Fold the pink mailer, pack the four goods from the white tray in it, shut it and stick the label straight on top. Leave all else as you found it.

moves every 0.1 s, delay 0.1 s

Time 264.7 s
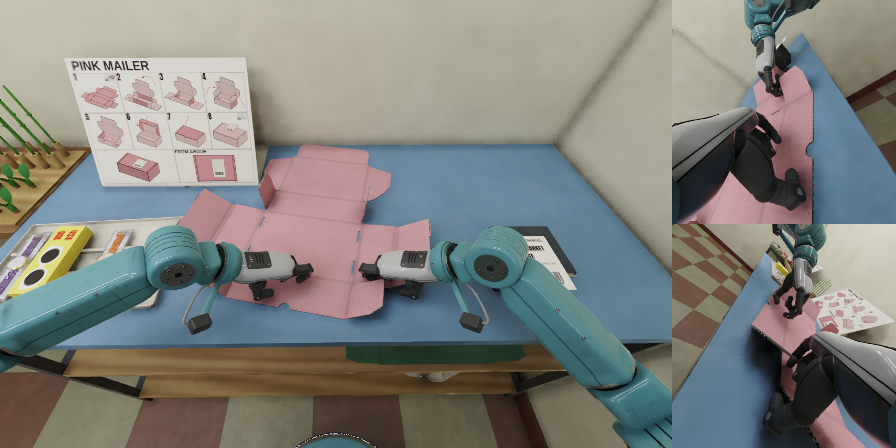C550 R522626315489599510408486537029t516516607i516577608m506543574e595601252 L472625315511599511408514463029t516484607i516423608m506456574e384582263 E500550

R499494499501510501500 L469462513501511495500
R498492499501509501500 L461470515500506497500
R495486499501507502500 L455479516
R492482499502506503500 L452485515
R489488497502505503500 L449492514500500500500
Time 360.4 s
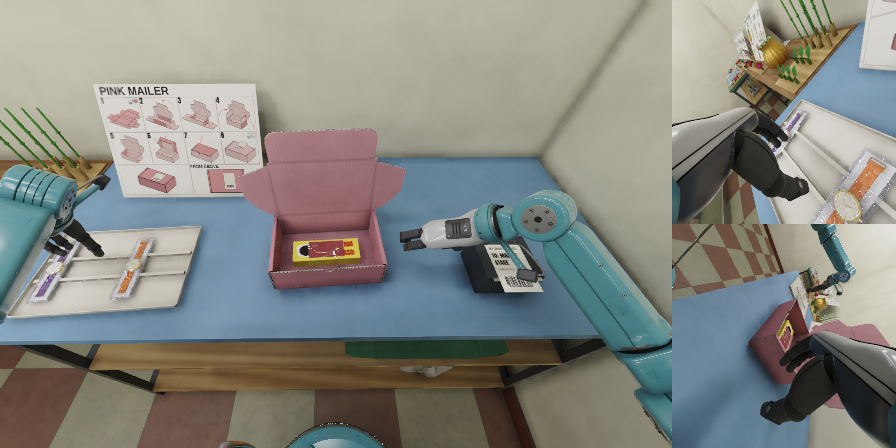C550 R544619336497590544400496501060t515509624i522585625m504584626e601595258 L357623335502600499599498488063t515492624i521414625m504414625e385587259 E500550

L443503499501483501500
L447503499500484501500
L468502500500491501500
L490501501
hold
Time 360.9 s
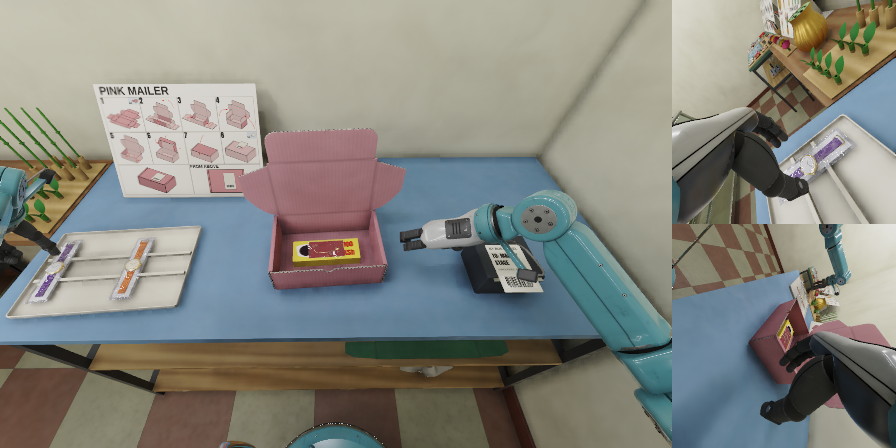C550 R544619336497590544400496501060t515509624i522585625m504584626e601595258 L333625334502600500599498512063t515492624i521414625m504414625e384579268 E500550

L501500501500500501500
hold
hold
L500499500
hold
hold
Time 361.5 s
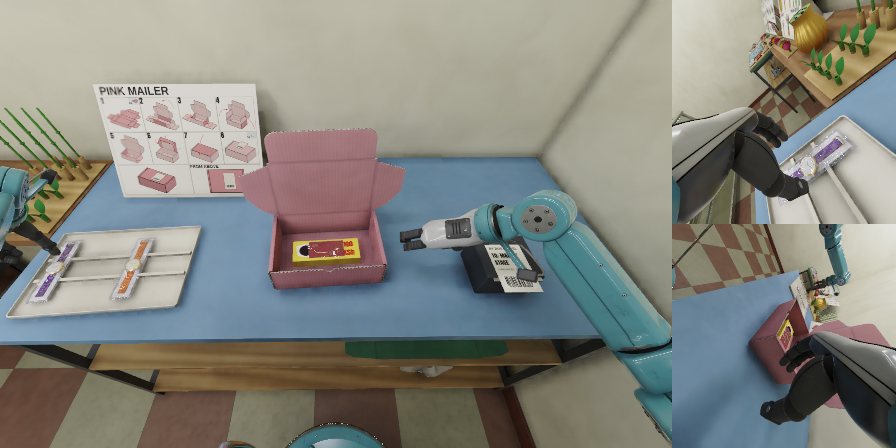C550 R544619336497590544400496501060t515509624i522585625m504584626e601595258 L333624334501600500599499512063t515492624i521414625m504414625e385579268 E500550

L500499500
hold
hold
hold
L499514501500499500500t500494500i500506500m500505500
L499527501500498500500
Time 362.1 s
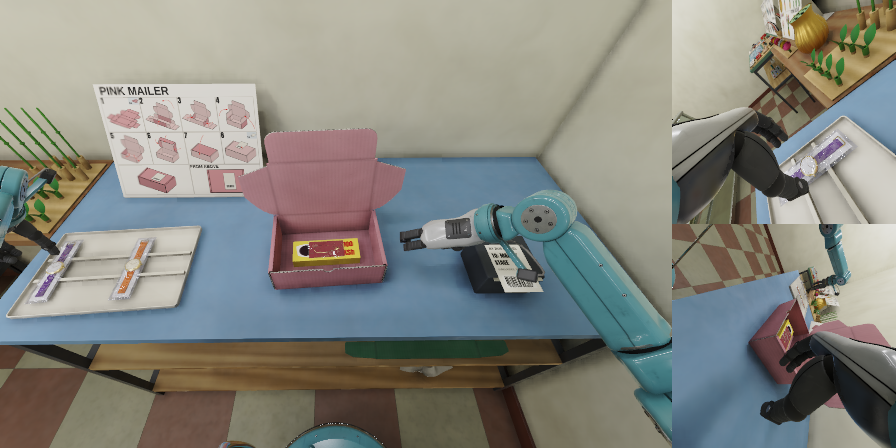C550 R544619336497590544400496501060t515509624i522585625m504584626e601595258 L333624334501600500599499512063t515492624i521414625m504414625e384579268 E500550

L500529500t500494500i500505500m500505500
L500523500t500496500i500505500m500505500
L500516500t500496500i500505500m500505500
L500511500t500496500i500505500m500505500
L500506500t500496500i500504500m500505500
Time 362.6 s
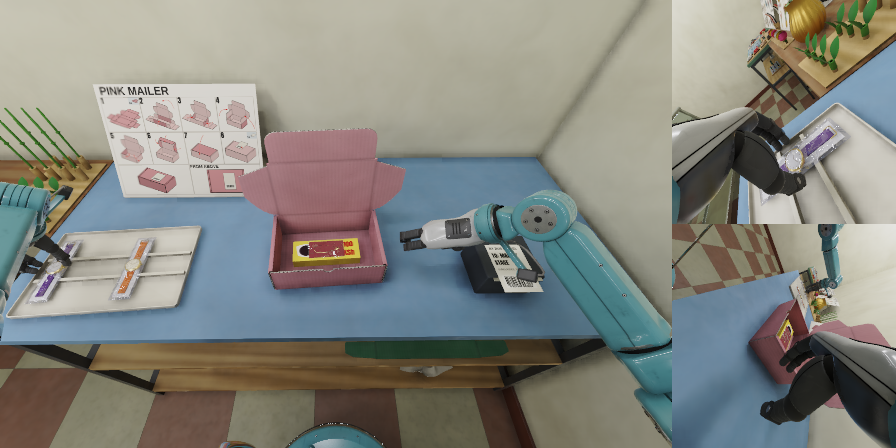C550 R544619336497590544400496501060t515509624i522585625m504584626e601595258 L333636335501600500599499514047t515485624i521423625m504422625e388581271 E500550

Lt500496500i500505500m500505500
Lt500496500i500504500m500505500
Lt500496500i500504500m500505500
Lt499496500i500504500m500505500
Lt499496500i500504500m500505500
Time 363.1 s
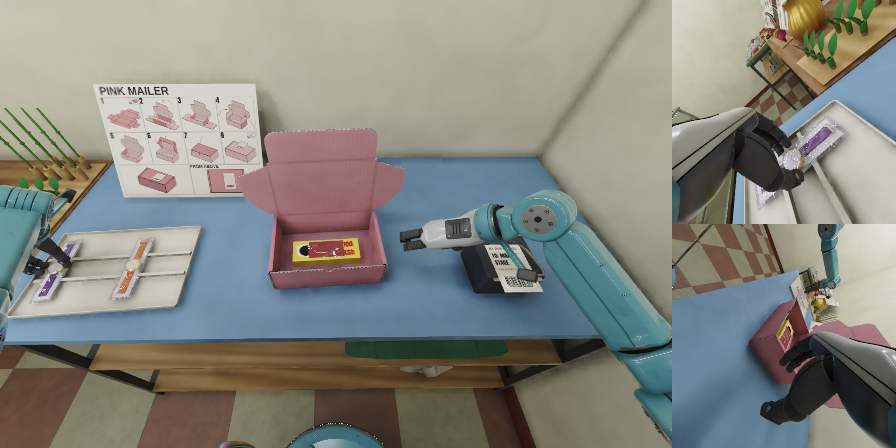C550 R544619336497590544400496501060t515509624i522585625m504584626e601595258 L333638335501600500599499514034t516479624i521429625m504430625e388581271 E500550

Lt500501500i500504500m500499500
Li500502500
L500497500t500492499i500502499m500503499
L500493500t501485497i499505498m500505498
L500488500t501481496i499509498m500507498
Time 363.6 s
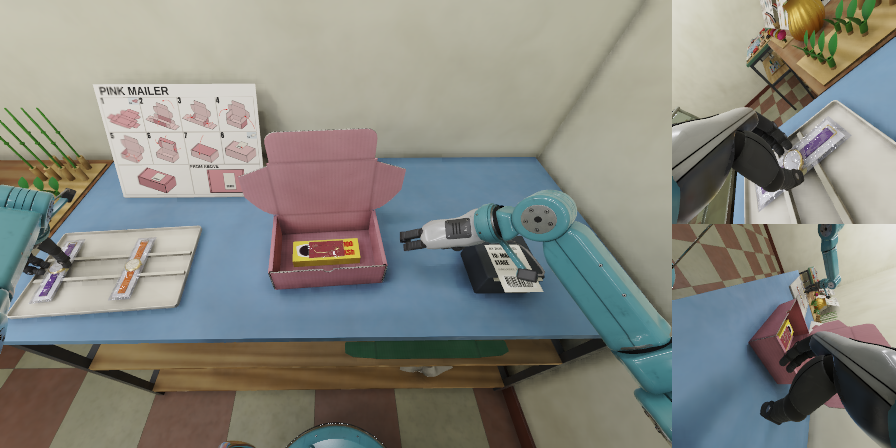C550 R544619336497590544400496501060t515509624i522585625m504584626e601595258 L333637334501600500599499514032t515479625i521433625m504430625e388581271 E500550

L500486500t502484496i499511497e493496496
L500490500
Li500512497
Lt500491498m500504500
L500500500t500496499m500503500
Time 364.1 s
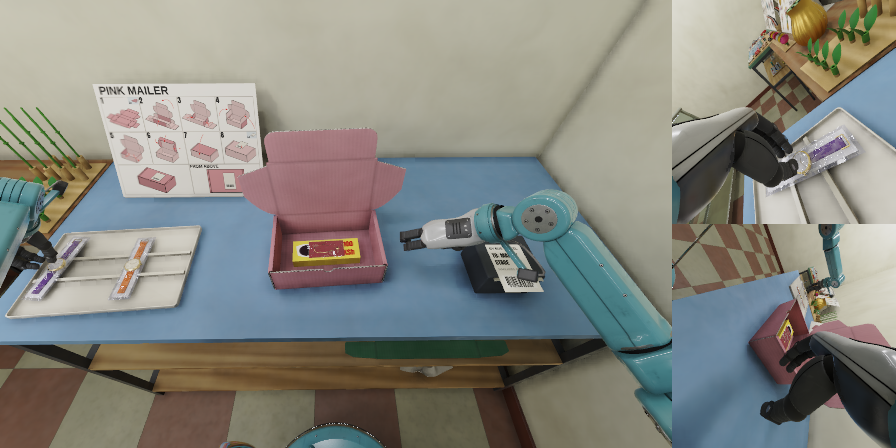C550 R544619336497590544400496501060t515509624i522585625m504584626e601595258 L333632334501600500599499514009t517463621i520442623m504437624e386580270 E500550

Lt498507504i500496503m500501502
Lt499506504i500496503m500502502
Lt499504503i500499502m500503501
Lt500496501i500504501m500505500
Lt500494500i500505500m500506500
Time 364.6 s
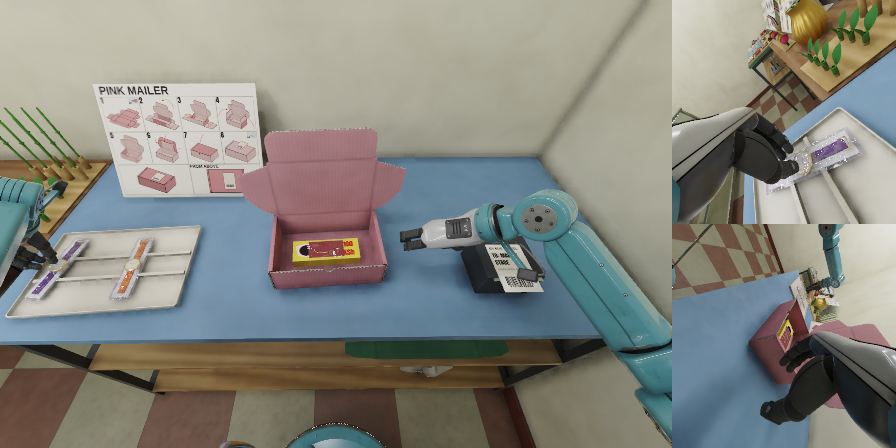C550 R544619336497590544400496501060t515509624i522585625m504584626e601595258 L333632334501600500599499514011t515466624i521440625m504440626e386580270 E500550

Lt500494500i500506500m500505500
L500494500t500505500i500496500m500495500
L500480500t500512500i500488500m500487500
L500473500500499501500t500517500i500484500m500483500
L500482499t500518500i500482500m500486500
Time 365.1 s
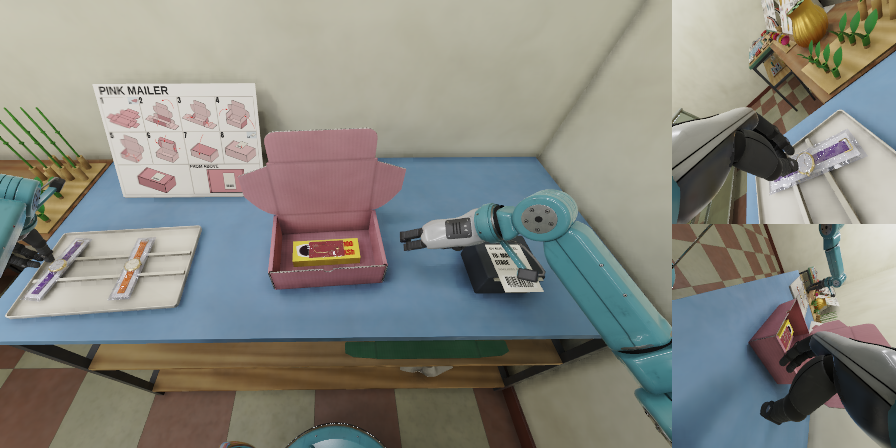C550 R544619336497590544400496501060t515509624i522585625m504584626e601595258 L333628334501600500599499514012t515466625i521440626m504439625e385579269 E500550

Lt500519500i500482500m500485500
Lt500515500i500485500m500485500
hold
hold
hold
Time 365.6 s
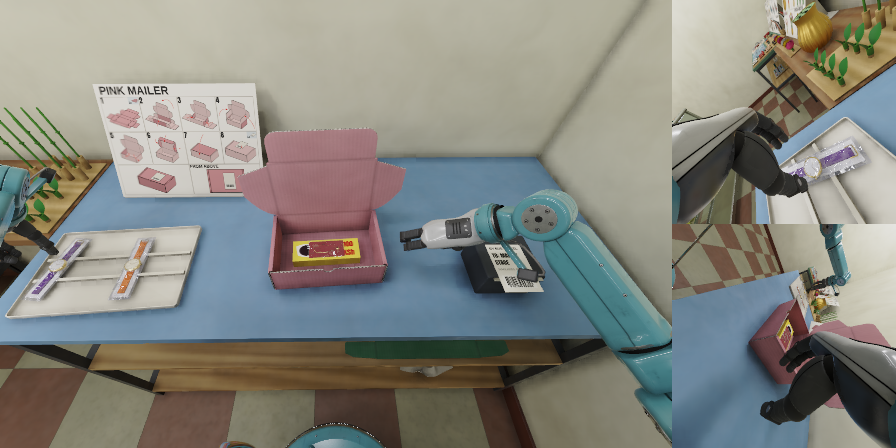C550 R544619336497590544400496501060t515509624i522585625m504584626e601595258 L333624334500600500599500515061t515491625i521415626m504416626e384578269 E500550

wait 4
L500501501
hold
hold
hold
L500507502500506500500t500497500i500502500m500505500
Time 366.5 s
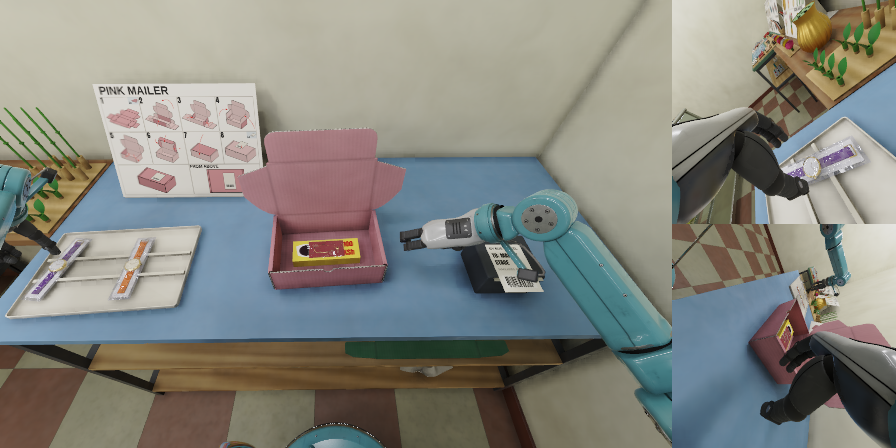C550 R544619336497590544400496501060t515509624i522585625m504584626e601595258 L333624334500600500599500515063t515493625i521414626m504414625e384578269 E500550

L500514503500512500500t500492500i500507500
L500516503500514500500t500491500i500509500m500505500
L501516504500514500500t500497500i500503500m500505500
L501518503500509500500t500497500i500503500
L500519500t500495499i500505499m500503499
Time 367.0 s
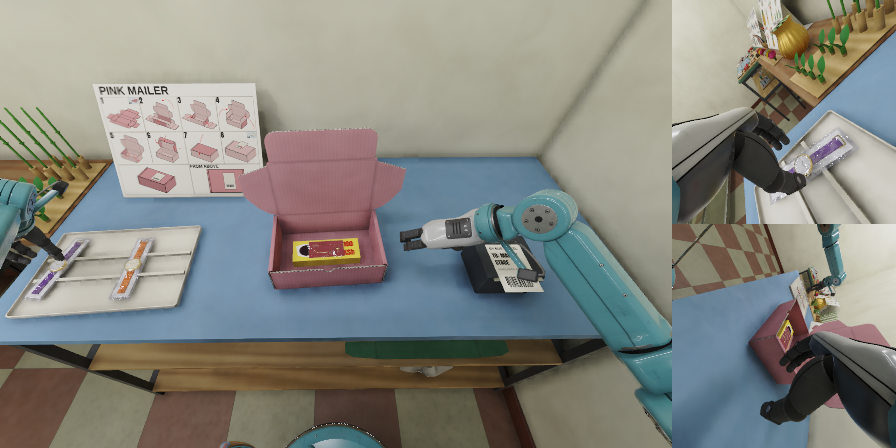C550 R544619336497590544400496501060t515509624i522585625m504584626e601595258 L333631336500600500600500496049t515485625i521421626m504420626e384581266 E500550

L500516500t500500499i500502500m500501500
L500512500t500496499i500504499m500502499
L500507500t500501500i500499500m500500501
Lm500500501
Lm500499500
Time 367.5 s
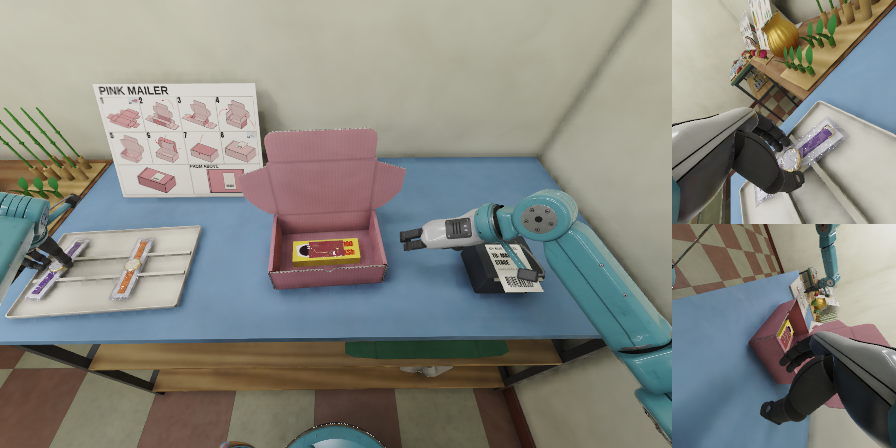C550 R544619336497590544400496501060t515509624i522585625m504584626e601595258 L333638336500600500600500493042t515482624i521425625m504424625e386583266 E500550

hold
Lt500497500i500503500m500504499
Lt500495500i500505500m500505500
Li500505500
Lt500501500i500505500m500501500
L500500500t500497500i500502500
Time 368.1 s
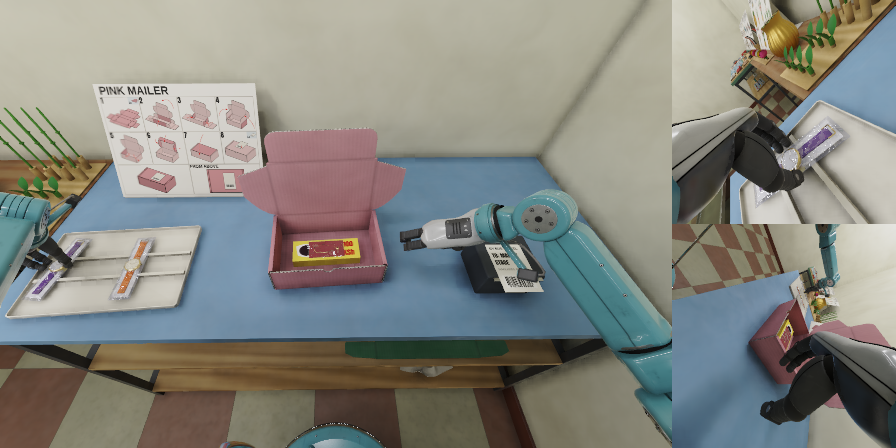C550 R544619336497590544400496501060t515509624i522585625m504584626e601595258 L333638336500600500600500493038t515480624i521427626m504427625e386583266 E500550

Lt500494499i500503499m500501499
Lt500491499i500504499m500503500
Lt501492499i500505499m500503500
Lt501492498i500505499m500504499
Lt501491498i500506499m500505499
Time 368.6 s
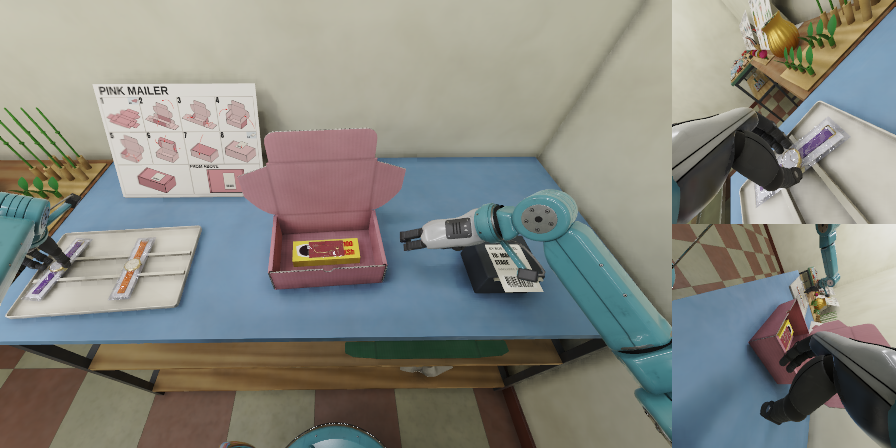C550 R544619336497590544400496501060t515509624i522585625m504584626e601595258 L333638336500600500600500493032t515476624i521431625m504428625e385583266 E500550

Lt501490498i500506499
Lt501489498i500507499m500505499
Lt501487497m500506498
L500498500t501486497i500508498
L500494500
L500487500
L500484500
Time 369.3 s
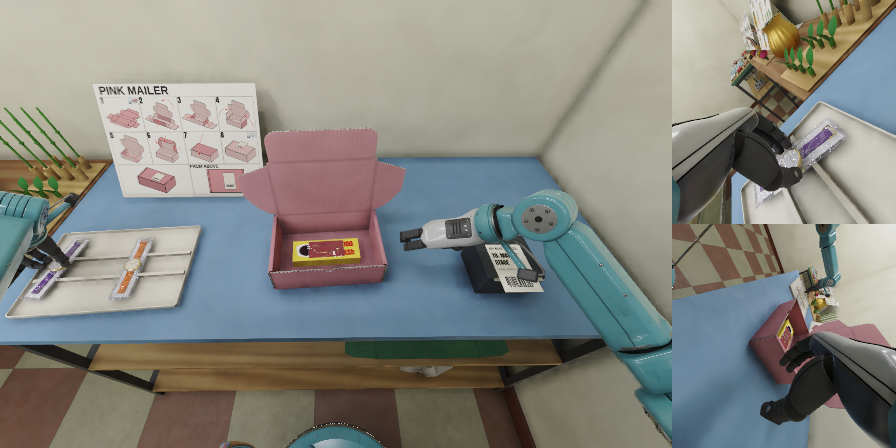C550 R544619336497590544400496501060t515509624i522585625m504584626e601595258 L333637336500600500600500493031t515476624i521432625m504428625e385582266 E500550

L500489500
hold
L500499500
hold
L502497500500501500500t500485497i499509498m500507498
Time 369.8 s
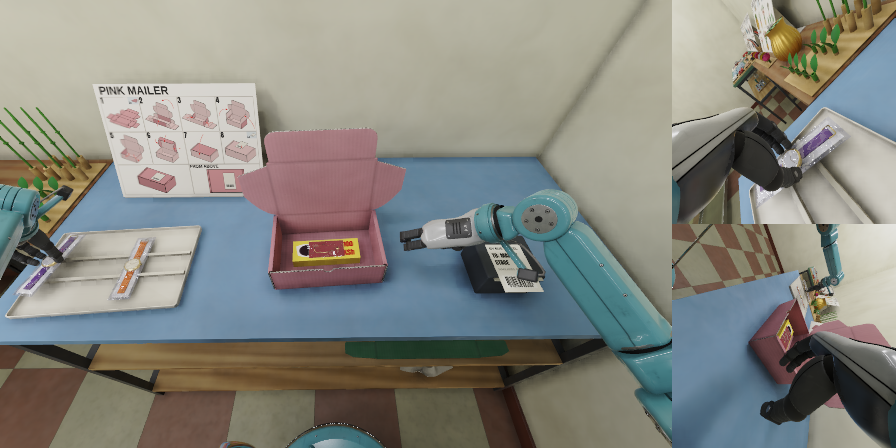C550 R544619336497590544400496501060t515509624i522585625m504584626e601595258 L333632336500600500600500493031t515476624i521432625m504428625e384581265 E500550

L512481501500506500500
L525466502500511500500
L538469501500513500500e490500482
L547482500500513499500
L552492500499514499500
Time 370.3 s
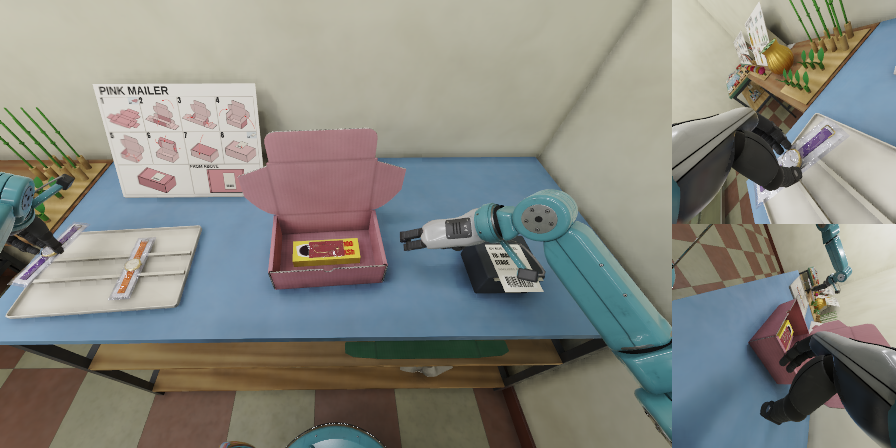C550 R544619336497590544400496501060t515509624i522585625m504584626e601595258 L343622337499600500598501480031t515476624i520431625m504428625e381582259 E500550

L554496500499514499500
L556498500500514499500
L556498500500513499500
L556498500500513500500
L556499500500514500500
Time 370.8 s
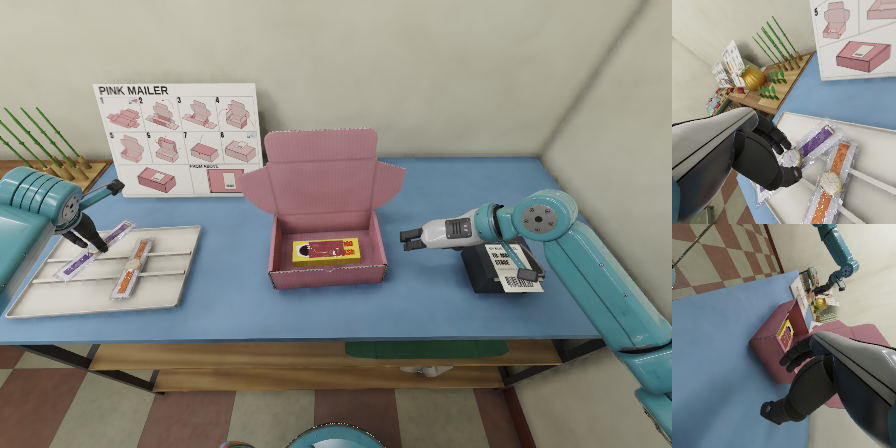C550 R544619336497590544400496501060t515509624i522585625m504584626e601595258 L372619337500600500590500456031t515476624i520431625m504428625e383587255 E500550

L555499499499514499500e509507505
L555498500499514499500e510506508
L555497500500514499500
L555497500500513499500
L555498500500513500500
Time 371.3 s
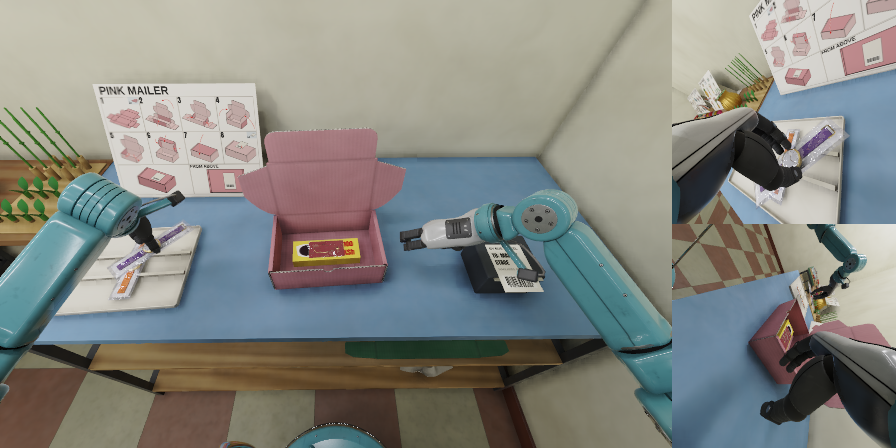C550 R544619336497590544400496501060t515509624i522585625m504584626e601595258 L402618337500600500576500435031t515476624i520431625m504428625e389592257 E500550

L555498500499514500500
L555498500500514499500
L554498500500513499500e521505516
L554498502500513500500
L554498504500514500500
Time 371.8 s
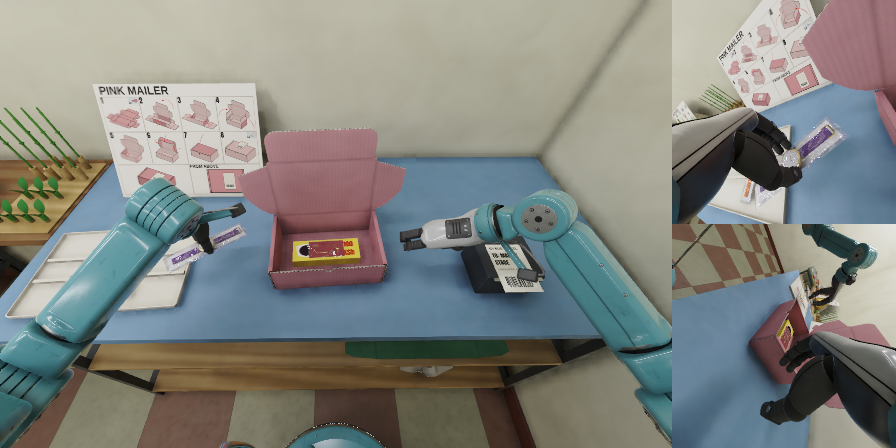C550 R544619336497590544400496501060t515509624i522585625m504584626e601595258 L431617337500600500557500418031t515476624i520431625m504428625e400596265 E500550

L554499506500514499500
L554500508500514499500
L554501508500513500500
L554500508500513500500e530497518
L554499508500514499500e530495517
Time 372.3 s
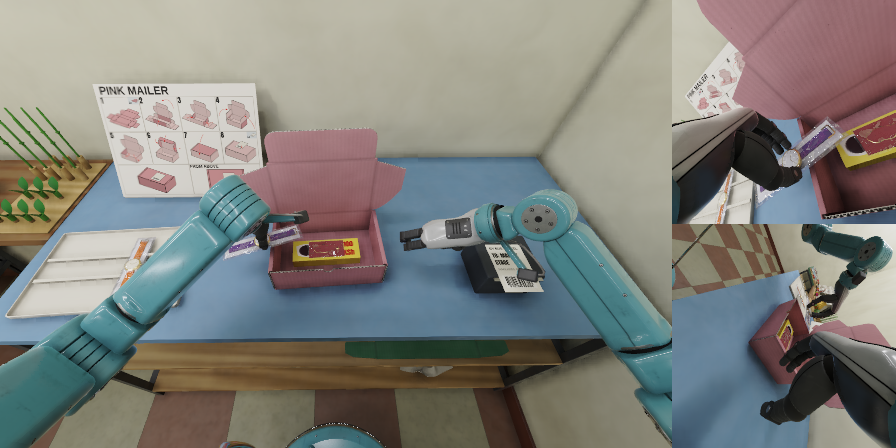C550 R544619336497590544400496501060t515509624i522585625m504584626e601595258 L460616340499600500535500406031t515476624i520431625m504428625e416597275 E500550

L554500508500514499500e531494515
L553505509500514499500e532494513
L550512511500513499500e530495510
L535527511500508500500e521500502
L518539509
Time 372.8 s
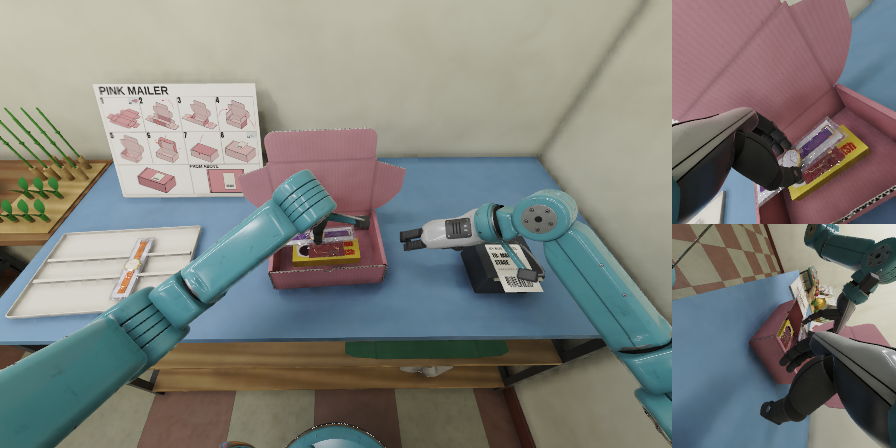C550 R544619336497590544400496501060t515509624i522585625m504584626e601595258 L489619345500600499510499400031t515476624i520431625m504428625e433594283 E500550

L506535505501500499500
L501523501
L499511500
hold
hold
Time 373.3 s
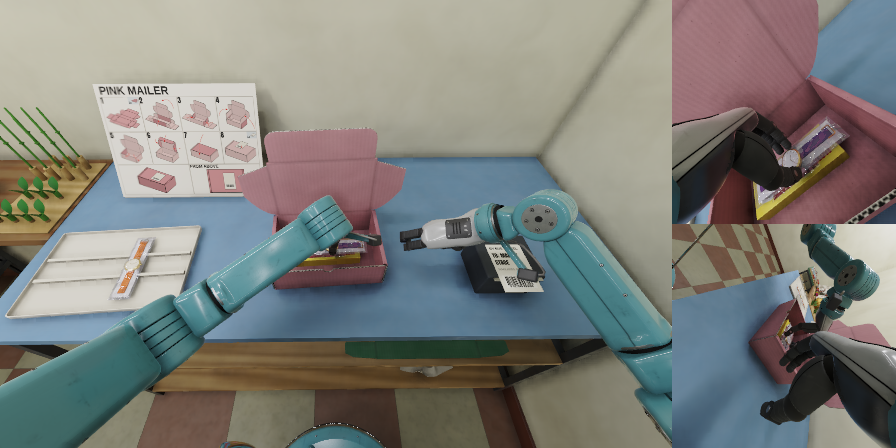C550 R544619336497590544400496501060t515509624i522585625m504584626e601595258 L494633348500600500508500400031t515476624i520431625m504428625e437597281 E500550

Lt499489497i500507498m501506498
L500500500t500496499i500502499m500502499
L500498500t500501500i500499500m500499500
L499492500t500501500i500498500m500498500
L497473497t500502500i500498500m500498500
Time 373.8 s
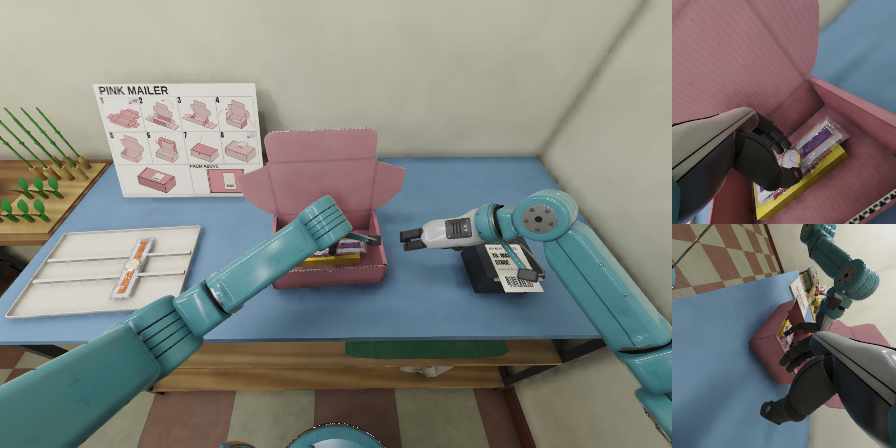C550 R544619336497590544400496501060t515509624i522585625m504584626e601595258 L494632347500600500508500400033t515477624i521430625m504428625e437597281 E500550

L491458494500499500500t500502500i500498500m500497500
L477463491500493500500t500506500i500493500m500494500
L463477489499486500500t500511500i500488500m500489500e481499499
L454490490499482500500t500513500i500487500m500489500
L451496492499481501500m500493500
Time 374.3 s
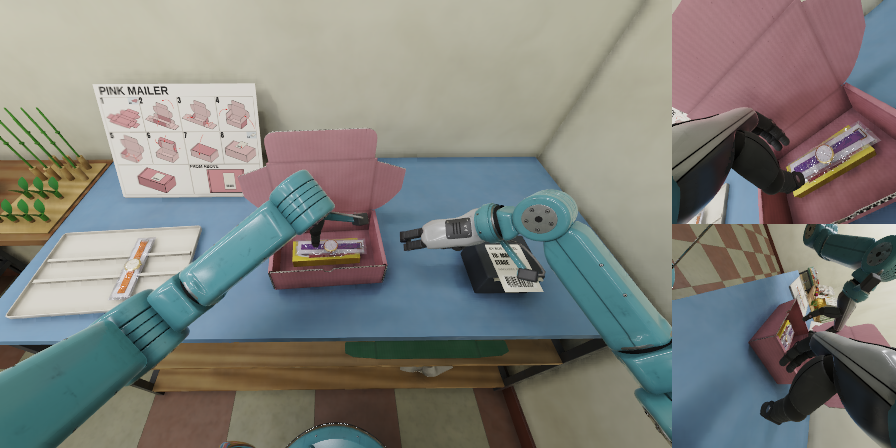C550 R544619336497590544400496501060t515509624i522585625m504584626e601595258 L482616344501600501521500402051t515485624i521420625m504418625e431595282 E500550

L451500492499481501500
L451500492500480501500
L450501493500480501500
L451501493500480500500e478502490
L453499494500481500500e497513481
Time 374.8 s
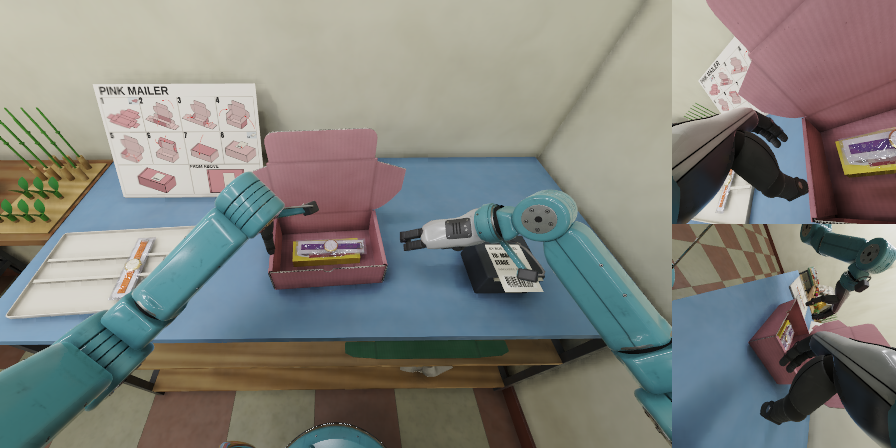C550 R544619336497590544400496501060t515509624i522585625m504584626e601595258 L456616339500600500554500416063t515492624i521414625m504414625e420598276 E500550

L452499494500481500500e521524472
L450503493499480501500e521520475
L449506495499480502500e507510485
L450507499500480501500
L451507500500481501500
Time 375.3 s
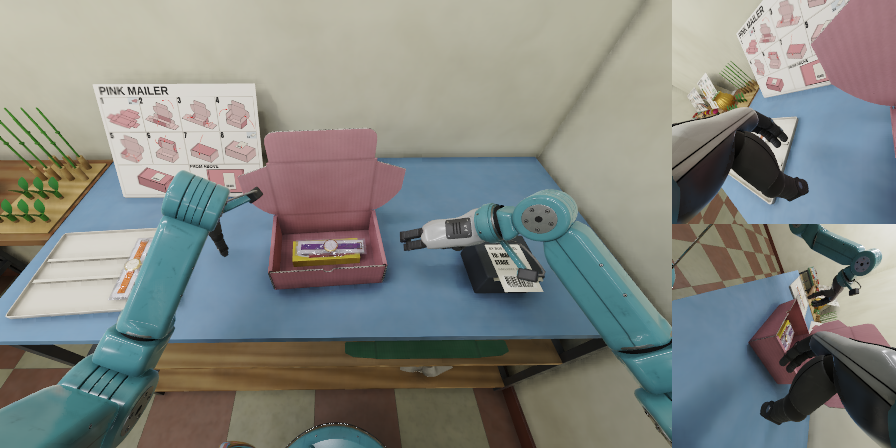C550 R544619336497590544400496501060t515509624i522585625m504584626e601595258 L429617336501600500581499441063t515492624i521414625m504413625e422606265 E500550

L451506500500481501500
L451507500500481501500
L451507500500480501500
L451506500500480501500
L452506500500481500500
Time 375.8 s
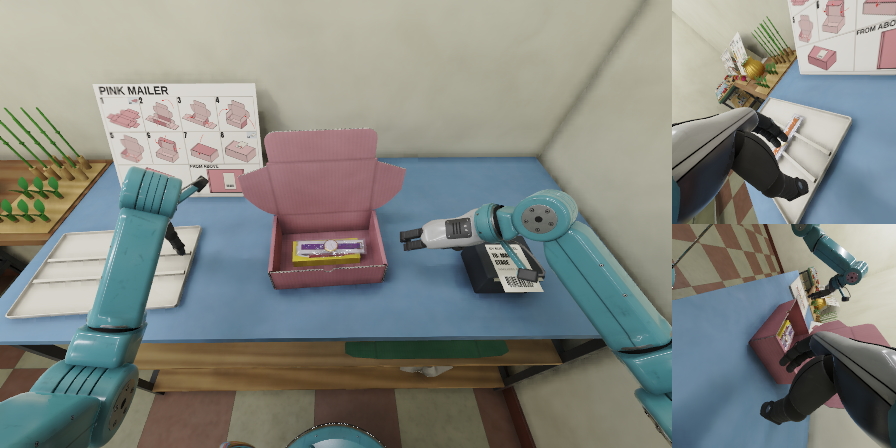C550 R544619336497590544400496501060t515509624i522585625m504584626e601595258 L403621336500600500597500474063t515492624i521414625m504413625e417605264 E500550

L451506500500481500500e486491507
L451506500500481501500
L455506500500482501500
L472504500500489501500
L490501500
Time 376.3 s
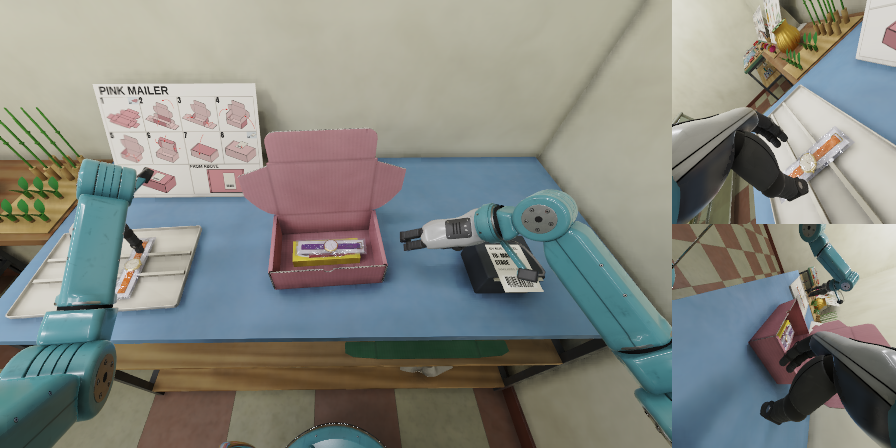C550 R544619336497590544400496501060t515509624i522585625m504584626e601595258 L378624336500600500600500508063t515492624i521414625m504413625e411600269 E500550

hold
L501499500501500500500
hold
L501503501t500496500i500503500m500503500
L501514502t500494500i500505500m500505500
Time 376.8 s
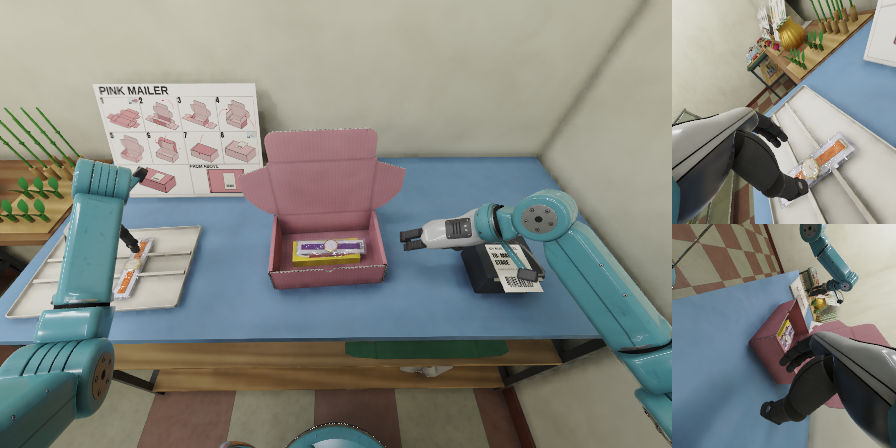C550 R544619336497590544400496501060t515509624i522585625m504584626e601595258 L377624336500600500600500509063t515492624i521414625m504414625e410599269 E500550

L501526503t500494500i501505500m500505500
L501528502t500495500i501505500m500505500
L501523500t500496500i500505500m500505500
L500517500i500502500m500501500
L500512500t501487498i499508499m500504499
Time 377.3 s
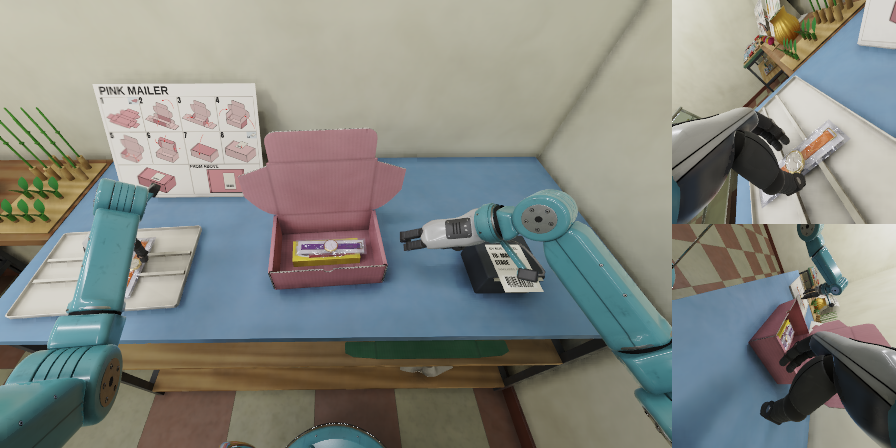C550 R544619336497590544400496501060t515509624i522585625m504584626e601595258 L377636337500600500600500509048t515484624i521422625m504421625e412601268 E500550

L500506500t500498500i500502500m500501500
Lt501490499i500508499m500506499
Lt499505501i500497501m500500501
hold
Lt499501501i500501501m500502501
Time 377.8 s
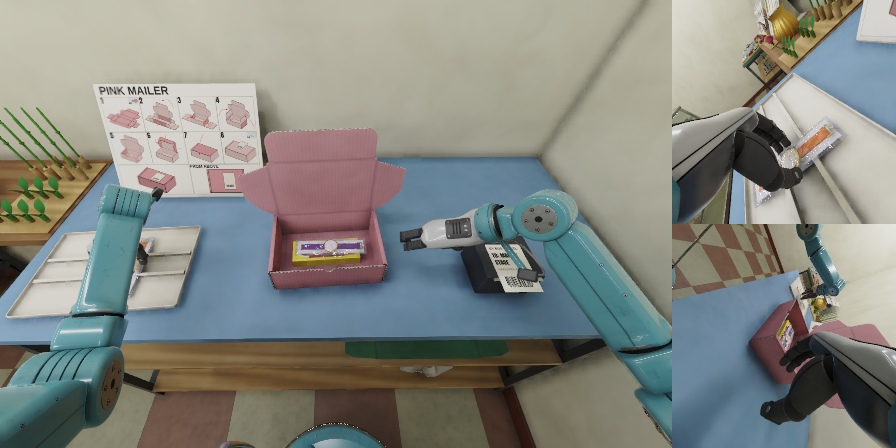C550 R544619336497590544400496501060t515509624i522585625m504584626e601595258 L377638337500600500600500509038t515478624i521426625m504425625e413602267 E500550

Lt500496500i500506500m500506500
Lt500495500i500507500
Lt500497499i500503499m500501499
Lt501493499i500504499m500501499
Lt501492499i500504499m500501499
Lt501491498i500505499m500503499
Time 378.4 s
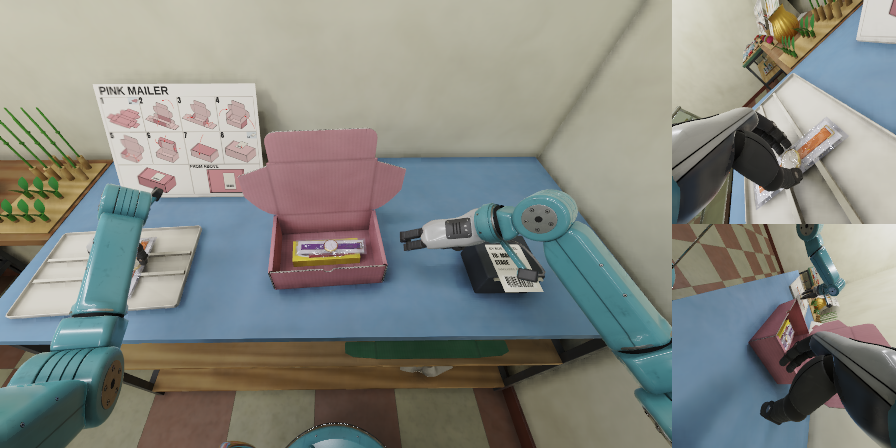C550 R544619336497590544400496501060t515509624i522585625m504584626e601595258 L377638337500600500600500509032t515477624i521430625m504428625e413602267 E500550

Lt500491498i500506499m500504499
Lt500490498i500507499m500505499
Lt500489498i500508498
Lt501488497m500505499
Lt501486497i500509498m500506499
hold
L500498500t501485496i500510497
L500494500
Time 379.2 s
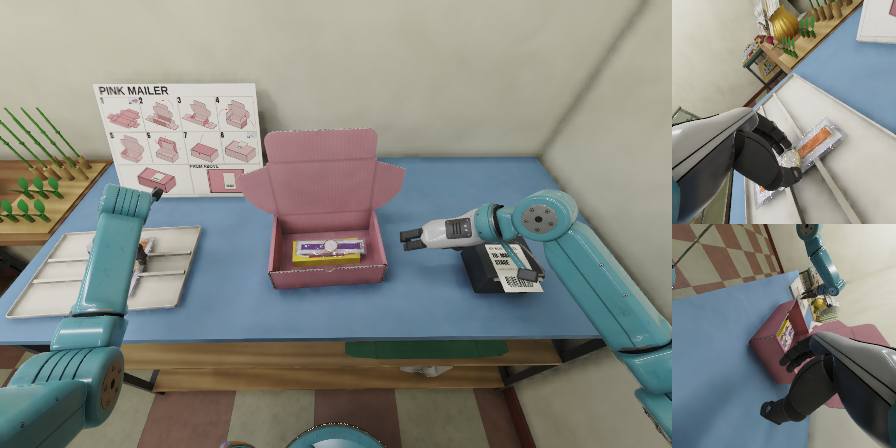C550 R544619336497590544400496501060t515509624i522585625m504584626e601595258 L377638337500600500600500509031t515476624i521431625m504429625e413602267 E500550

L500488500
L500484500
L500488500
hold
hold
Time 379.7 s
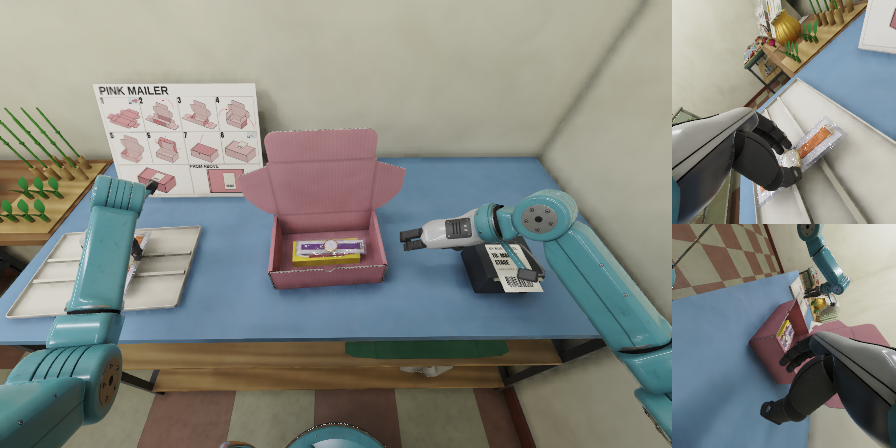C550 R544619336497590544400496501060t515509624i522585625m504584626e601595258 L377632337500600500600500509031t515475624i521431625m504429626e412601268 E500550

hold
L508481501500508500500
L518465502500516500500e492499497
L529468501500519500500t501485497m500507498e495501495
L538481500499519500500e502504494
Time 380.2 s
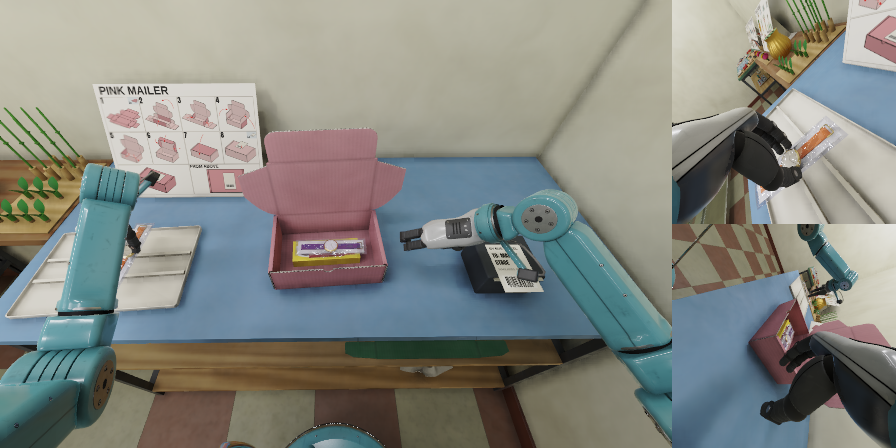C550 R544619336497590544400496501060t515509624i522585625m504584626e601595258 L382623338500600501600500494031t515475624i521431625m504429626e411601267 E500550

L545490499499519500500
L548495499499519500500
L549497499500519499500
L548497499500519499500
L548497499500519499500
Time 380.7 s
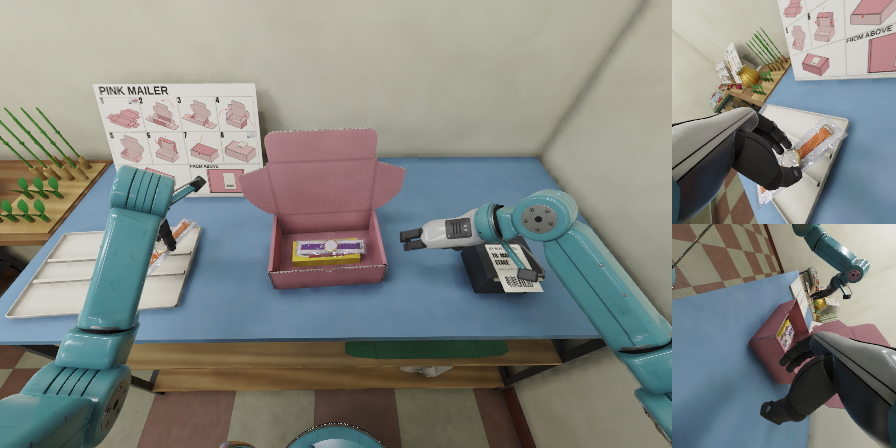C550 R544619336497590544400496501060t515509624i522585625m504584626e601595258 L407619337500600500591500459031t515476624i521431625m504429626e415604264 E500550

L549497499500518500500
L549497499500518500500e511502502
L548496500499519499500
L548497501499519499500
L548498503500519500500
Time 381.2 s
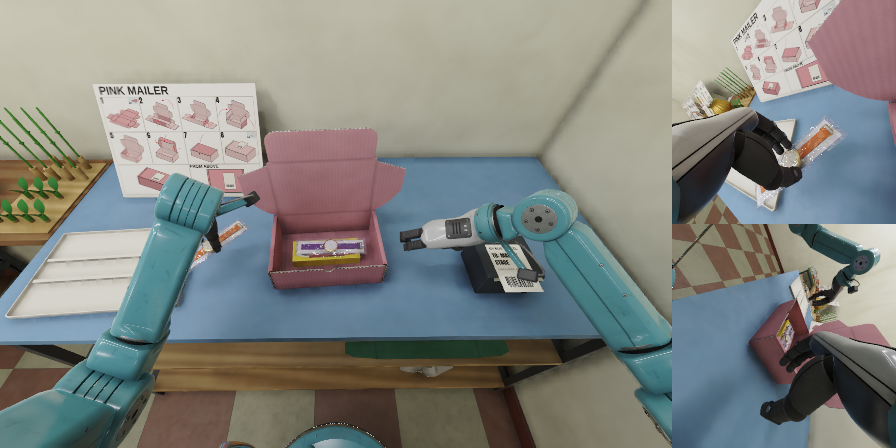C550 R544619336497590544400496501060t515509624i522585625m504584626e601595258 L433617337500600500571500430031t515476624i521431625m504429626e421606264 E500550

L548499506500519500500
L548500507500519499500
L548500507500519499500
L548499508500519499500e514495511
L548500508500519499500
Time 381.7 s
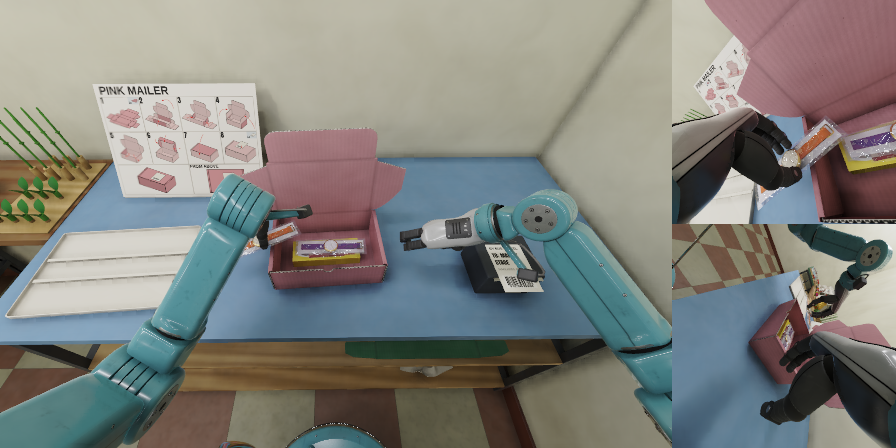C550 R544619336497590544400496501060t515509624i522585625m504584626e601595258 L459616340499600500543500410031t515476624i521431625m504429626e431606268 E500550

L548501508500518499500
L547504509500518500500
L545509510501518500500e506491514
L534522510501513499500e500494510
L520533510500506499500e502499501
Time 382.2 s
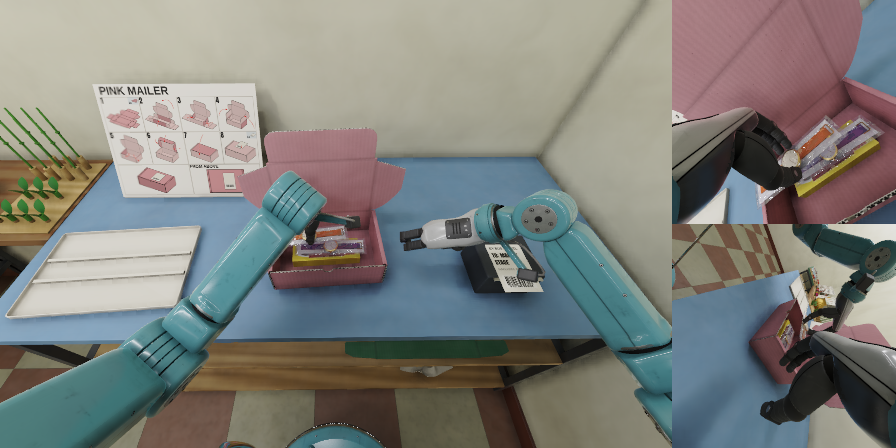C550 R544619336497590544400496501060t515509624i522585625m504584626e601595258 L484619345499600500510500401031t515476624i521431625m504429626e438601275 E500550

L510530506
L503521502
L499511500
hold
L499502500
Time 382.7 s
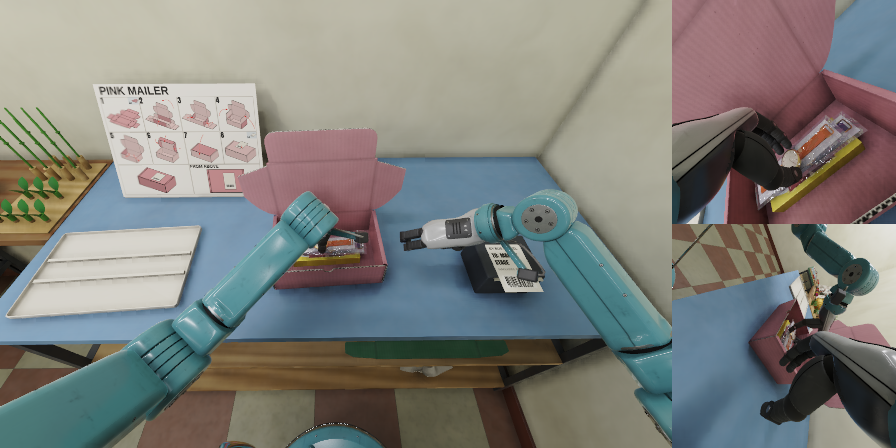C550 R544619336497590544400496501060t515509624i522585625m504584626e601595258 L488630347500600500507500400031t515476624i521431625m504429626e439602274 E500550

hold
Rt500504500i500497500m500497499 Lt501488498i499507499m500505498
Rt500506500i500495500m500495499 L499501500t500496499i500502499m500502499
Ri500495500m500495500 L499500500t500501500i500499500m500499500
Rt500505500i500495500m500496500 L499497500t500501500i500498500m500498500
Rt500504500i500495500m500496500 L499491500500501500500t500502500i500498500m500498500
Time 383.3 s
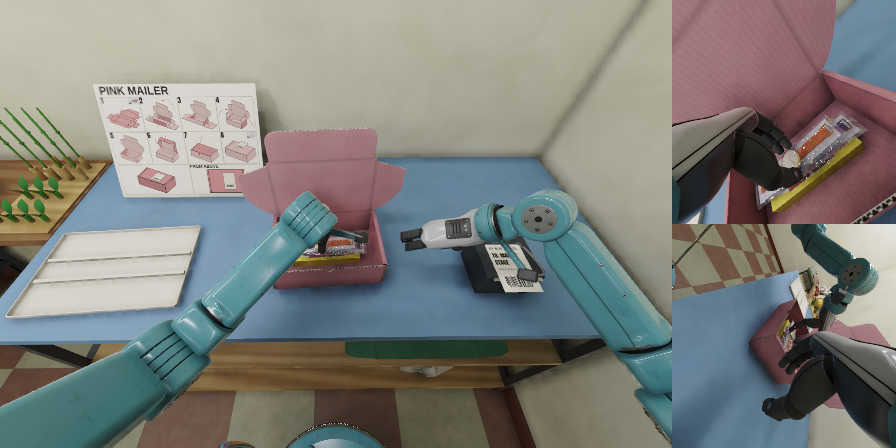C550 R544619336497590544400496501050t515514624i522580625m504579625e601595258 L488630347500600500508500400033t515477624i521430625m504428626e439602274 E500550

Rt500504500i500495500m500496500 L500475497502506501500t500502500i500498500m500497500e490493509
R500497500500499499500t500502500i500498500m500499500 L498462493503511502500t500505500i500496500m500496500e479488516
R501484498499494497500t501512499i499493499m500496500 L490465491504515503500m500498500e469488513
R502470497497489495500t500501500i500499500m499500500 L481476491504517503500i500497500e464492505
R502463497497487493500t501509499i500493499m500496499 L476481491504517503500
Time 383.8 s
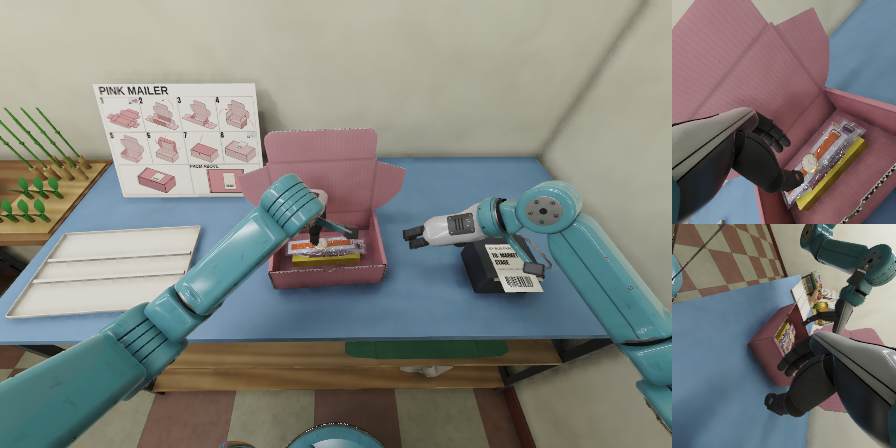C550 R545615336497590543400499495035t515523624i521572625m504574625e602594260 L485616345497600506490506401042t515482624i521426625m504424626e431598278 E500550

R502462497497487493500t500495501i500503501m500500501 L475482492504517503500
R503462496496486493500t500496501m500500501 L476482492504517503500
R503463496496486493500 L476483492504517503500
R502462497496486493500i500501500 L476482492504517503500
R501465497497488494500 L476482492504518503500
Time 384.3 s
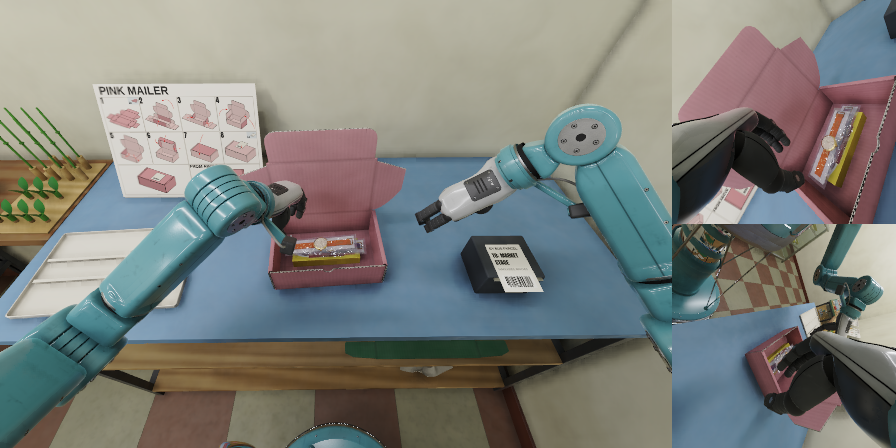C550 R546594333499593537405511469039t515520625i521574626m504574626e603582274 L472606340495599516459512410043t515482624i521425625m504424626e412595276 E500550

R501478498498492496500e499482515 L476482492504518503500
L476482492504517503500
L476482492504517503500
L476482492504517503500
L475483492504517503500
